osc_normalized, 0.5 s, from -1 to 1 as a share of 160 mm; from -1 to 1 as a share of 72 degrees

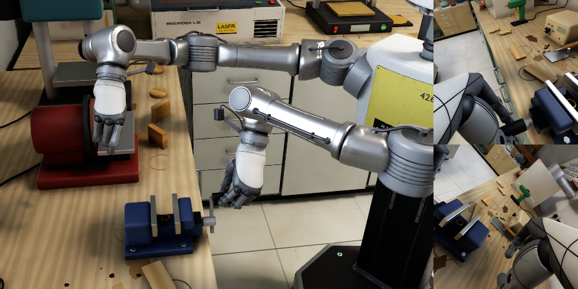R 737 -399 1037, 19 -9 -98, 59 81 5, 15, tips 16 29 122, 18 73 124, 7 46 80, -11 43 71. L 606 -167 939, 20 -35 -91, -58 -80 18, 9, tips 14 -22 134, 21 -46 132, 7 -47 69, -11 -45 61. Camera 1200 404 1645, -59 -59 -55, -71 70 1

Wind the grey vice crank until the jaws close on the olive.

[0.002, -0.001, -0.001, 0.000, 0.000, 0.000, 0.72, 0.000, 0.000, 0.000, 0.000, 0.000, 0.000, 0.000, 0.000, 0.000, 0.000, 0.000, 0.000, -0.006, 0.003, 0.014, 0.000, 0.000, 0.000, 1.00, 0.005, -0.005, 0.001, 0.000, 0.000, 0.000, 0.000, -0.006, -0.008, 0.000, 0.000, 0.000]
